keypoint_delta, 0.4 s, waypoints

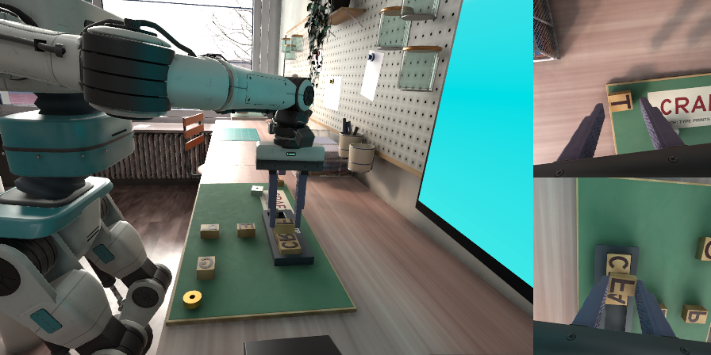R 49 286 557, 0 100 -1, -100 -1 -6, 41. L 57 297 973, 0 100 1, 17 1 -99, 58. Base. Camera 1104, 1 32 95, 100 -4 0

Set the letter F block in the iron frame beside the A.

R498503566494500507508501499 L500499500499501500500501501 B500500500
